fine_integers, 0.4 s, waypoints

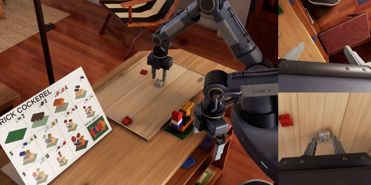R 309 -575 50, 0 1 -100, -67 74 1, 43. L 444 41 268, 0 0 -100, 0 100 0, 110. Base. Camera 929 653 1084, -30 -71 -64, -92 38 1
30853,-57486,5014,-11294,29284,117,4255,44385,4065,26790,-1,-31398,-18,11000,0,0,0

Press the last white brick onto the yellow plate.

30869,-57424,4163,-11272,29297,93,4255,44397,4135,26790,0,-31407,-8,11000,-4,-2,-2
